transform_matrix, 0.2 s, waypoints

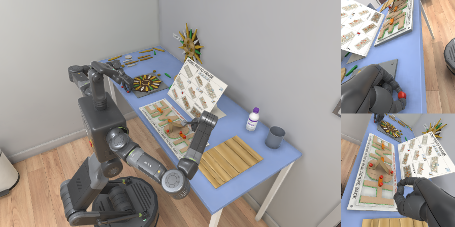R 402 -290 205, 0 0 -100, 42 91 0, 0, tips 33 78 94, 29 109 121, 5 40 64, -10 38 59, -22 38 55. L 326 514 15, 0 0 -100, -51 86 0, 3, tips 15 -33 124, 16 -58 125, 6 -44 71, -10 -40 63, -21 -40 57. Base. Camera -135 -930 1068, 38 65 -66, 86 -51 0
right matrix: -0.906 0.424 0.001 0.402 0.424 0.906 0.002 -0.290 0.000 0.002 -1.000 0.205; gripper: 0.000; thumb: 0.033 0.078 0.094; index: 0.029 0.109 0.121; middle: 0.005 0.040 0.064; ring: -0.010 0.038 0.059; little: -0.022 0.038 0.055
left matrix: -0.857 -0.515 0.001 0.326 -0.515 0.857 0.000 0.514 -0.001 -0.001 -1.000 0.015; gripper: 0.003; thumb: 0.015 -0.033 0.124; index: 0.016 -0.058 0.125; middle: 0.006 -0.044 0.071; ring: -0.010 -0.040 0.063; little: -0.021 -0.040 0.057
base: 0.000 0.000 0.000

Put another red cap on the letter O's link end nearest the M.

right matrix: -0.906 0.424 0.001 0.402 0.424 0.906 0.002 -0.291 0.000 0.002 -1.000 0.204; index: 0.029 0.109 0.122; ring: -0.010 0.037 0.059
left matrix: -0.858 -0.514 0.001 0.326 -0.514 0.858 -0.001 0.514 -0.001 -0.001 -1.000 0.016; gripper: 0.000; thumb: 0.016 -0.048 0.119; index: 0.018 -0.045 0.120; middle: 0.006 -0.044 0.069; ring: -0.010 -0.040 0.061; little: -0.020 -0.040 0.055
